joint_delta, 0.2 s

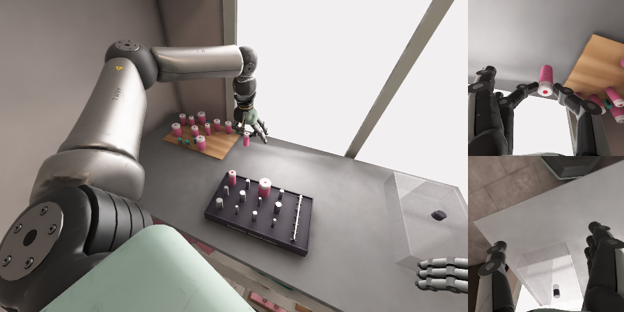R joints 129 48 -124 122 -74 20 69, 453 -253 149, 0 0 -100, 0 100 0, 126, tips 0 -75 145, 23 74 147, 0 74 147, -23 74 147. L joints 113 52 -118 84 -74 5 57, 625 416 122, 21 7 -98, -42 91 -2, 18, tips 0 18 144, 23 -83 143, 0 -18 146, -23 -80 144. Torso joints 638. Base. Head 40 44. Camera 118 54 589, 55 47 -69, 65 -76 0

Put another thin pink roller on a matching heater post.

R501501500501500500500500 L535470482570500512592485t500480491i500501501m500529485r500502501
